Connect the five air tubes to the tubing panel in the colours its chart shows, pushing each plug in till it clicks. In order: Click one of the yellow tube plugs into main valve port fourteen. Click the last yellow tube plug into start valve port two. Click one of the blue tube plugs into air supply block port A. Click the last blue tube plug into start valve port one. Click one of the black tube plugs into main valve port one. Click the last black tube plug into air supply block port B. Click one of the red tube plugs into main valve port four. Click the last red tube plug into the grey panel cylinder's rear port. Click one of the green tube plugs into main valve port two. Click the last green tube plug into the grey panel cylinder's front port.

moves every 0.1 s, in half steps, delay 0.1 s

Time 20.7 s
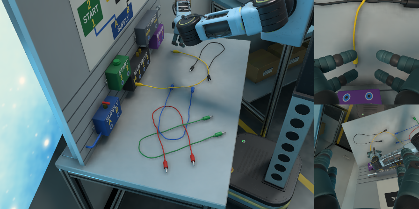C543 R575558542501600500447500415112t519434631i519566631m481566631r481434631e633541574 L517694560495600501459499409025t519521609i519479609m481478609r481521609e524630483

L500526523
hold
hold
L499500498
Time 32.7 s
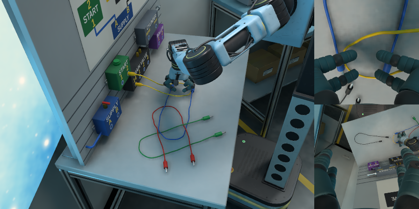C543 R575558542500600500447500415112t519434631i519566631m481566631r481434631e633541574 L510706487502600505403501523026t518521609i519479609m481479609r481521609e524623415

L463498514
L466498511
L473498511
L485498507
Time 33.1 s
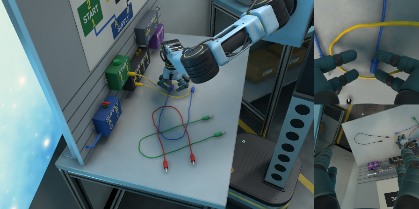C543 R575558542500600500447500415112t519434631i519566631m481566631r481434631e633541574 L504706489502600505403501523026t518521609i519479609m481479609r481521609e523624418

hold
hold
hold
L499504498501506502500
L496510495501510502500
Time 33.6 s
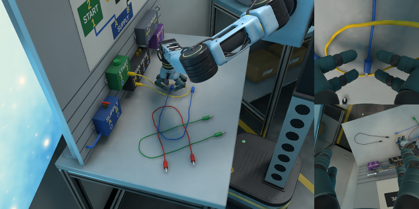C543 R575558542501600500447500415112t519434631i519566631m481566631r481434631e633541574 L501706490502600505403500523026t518521609i519479609m481479609r481521609e522624419

L495516494501512502500
L498520494498510501500
L500520497
L502518499500504500500
